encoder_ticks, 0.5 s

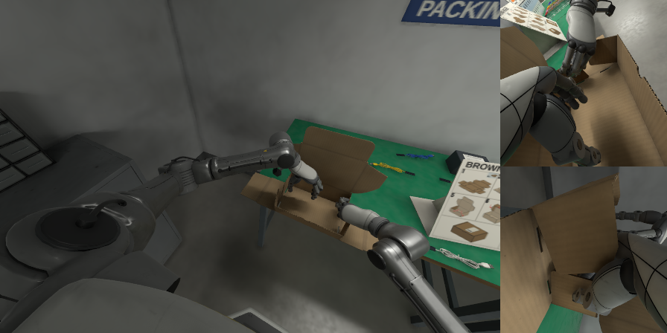R joints 18 36 -40 111 35 -32 -63, 644 -120 857, 83 9 -55, -8 100 3, 0, tips 17 41 134, 24 54 136, 7 54 135, -12 53 131. L joints 44 35 -47 104 69 -67 -19, 609 51 889, 1 0 -100, -20 98 0, 72, tips 12 -8 134, 25 -96 135, 6 -96 136, -11 -97 132. Torso joints 769. Base. Head 27 45. Camera 128 36 1470, 63 32 -71, 45 -89 0
2248,2460,1591,3306,2449,1681,1334,0,17,41,134,24,54,136,7,54,135,-12,53,131,2547,2448,1517,3226,2828,1282,1831,72,12,-8,134,25,-96,135,6,-96,136,-11,-97,132,769,0,0,2048,2354,2557

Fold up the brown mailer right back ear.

2248,2460,1589,3304,2450,1681,1334,0,19,75,117,20,32,124,6,47,131,-11,50,129,2459,2591,1622,3331,2926,1307,1791,74,11,-6,134,25,-96,135,6,-96,136,-11,-96,132,769,0,0,2048,2354,2557
